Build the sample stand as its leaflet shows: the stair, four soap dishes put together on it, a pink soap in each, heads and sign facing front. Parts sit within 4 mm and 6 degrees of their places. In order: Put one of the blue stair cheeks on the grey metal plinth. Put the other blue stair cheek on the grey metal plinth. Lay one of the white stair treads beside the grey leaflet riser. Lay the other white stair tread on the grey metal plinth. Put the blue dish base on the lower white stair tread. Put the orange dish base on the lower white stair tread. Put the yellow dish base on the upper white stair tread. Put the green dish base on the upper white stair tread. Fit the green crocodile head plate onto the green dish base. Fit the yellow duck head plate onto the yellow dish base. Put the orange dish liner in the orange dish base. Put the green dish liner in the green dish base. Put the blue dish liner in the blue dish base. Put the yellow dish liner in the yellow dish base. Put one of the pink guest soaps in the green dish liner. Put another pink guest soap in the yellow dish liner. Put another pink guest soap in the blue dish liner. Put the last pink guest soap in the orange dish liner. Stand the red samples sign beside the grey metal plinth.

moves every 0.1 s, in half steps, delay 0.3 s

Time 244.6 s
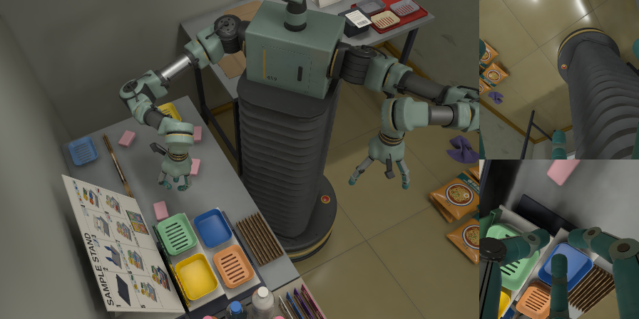C555 R437796439480598494587521545022t500481647i516510646m483510647e409755497 L587758422501600500408501461142t500582647i571459647m429459647e649721443

hold
R483496520
R465498537
R438506564498500501500
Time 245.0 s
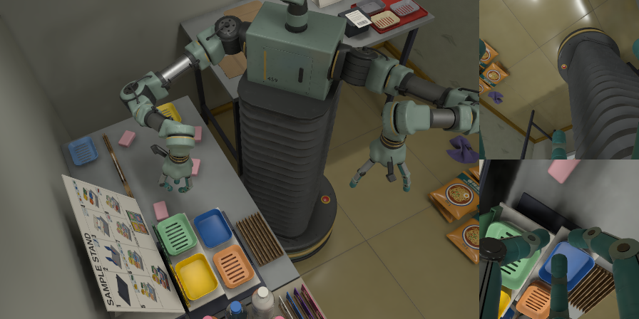C555 R437796438480598494587521545022t500481647i516510646m483510647e409755497 L587758421500600500408501461142t500582647i571459647m429459647e650721443

R417516586
R397526606497500502500e452536632
R384532615e458542650
R378538620497500502500e466540661
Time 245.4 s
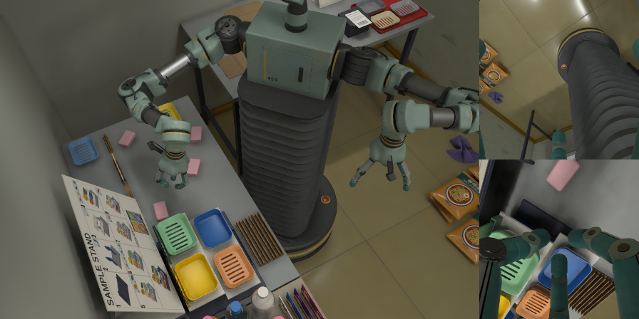C555 R433796442480598494587521545022t500481647i516510646m483510647e405755502 L587758421500600500408501461142t500582647i571459647m429459647e650721443

R376540621e476530667
R376544621498498504500
R378544620
R378546620498500504500
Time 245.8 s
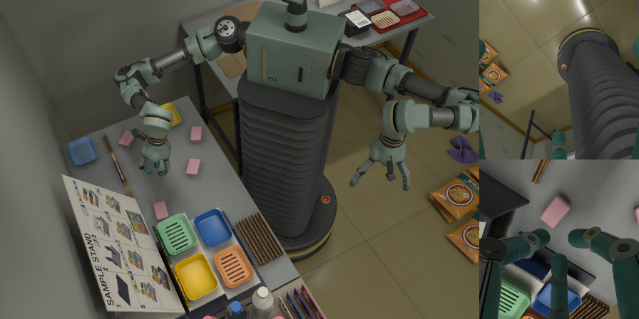C555 R413802462479597492587523544022t500481647i516510646m483510647e397762533 L587758421500600500408501461142t500582647i571459647m429459647e650721443

R377548619
R377550619497500502500
R377552616495498504500
R377554613
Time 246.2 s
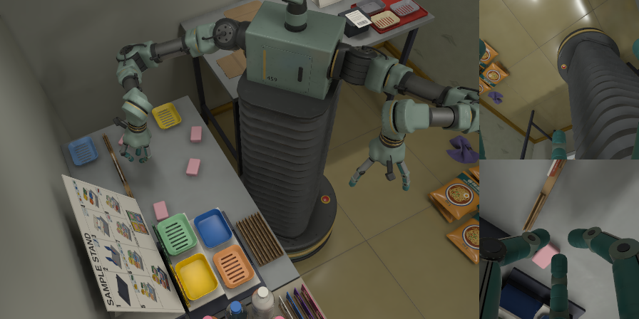C555 R395809479478597491586524545022t500481647i516510646m483510647e396761553 L587758421500600500408501461142t500582647i571459647m429459647e650721443

R378556610496498505500
R379560609
R383564607495498504500
R388564597
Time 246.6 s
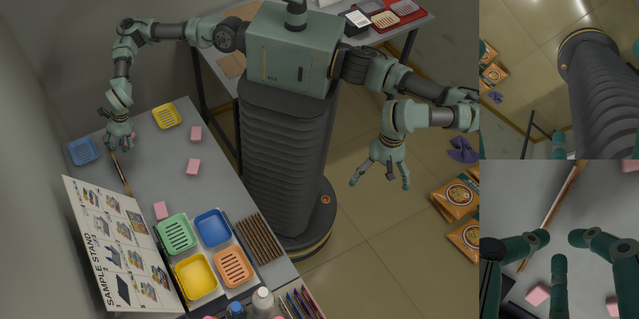C555 R373820500477597489586525544022t500481647i516510646m483510647e396742574 L587758421501600500408501461142t500582647i571459647m429459647e649721443

R400564586
R416562568498500504500
R436562551498500504500
R454552532
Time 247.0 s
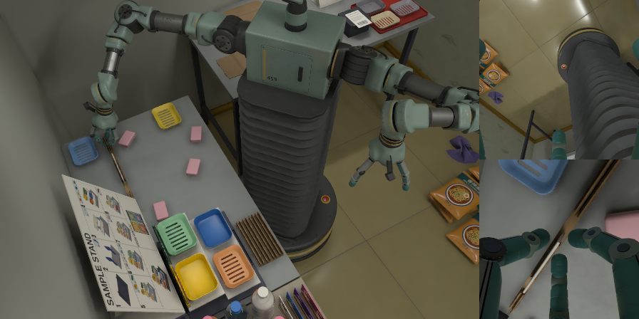C555 R356829514476596488585527545022t500481647i516510646m483510647e397736576 L587758421501600500408501461142t500582647i571459647m429459647e649721443

R470544520
R483526510
hold
hold
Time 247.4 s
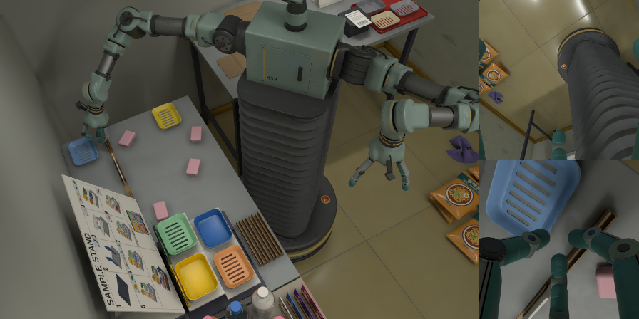C555 R343840524475596487585529544022t500481647i516510646m483510647e397746575 L587758421501600500408501461142t500582647i571459647m429459647e649721443

hold
hold
hold
R503496500
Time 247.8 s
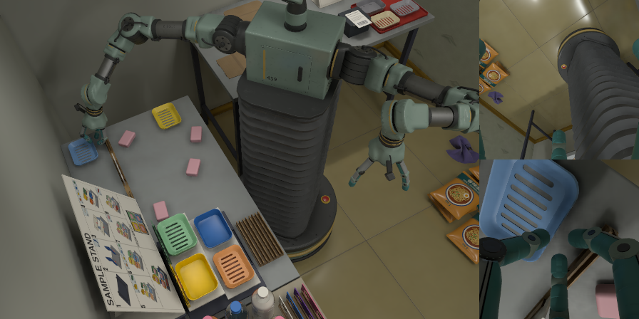C555 R341843525474596487585529544022t500481647i516510646m483510647e397748575 L587758421501600500408501461142t500582647i571459647m429459647e649721443

R504496499
hold
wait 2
R500512497
R496528495498498501500
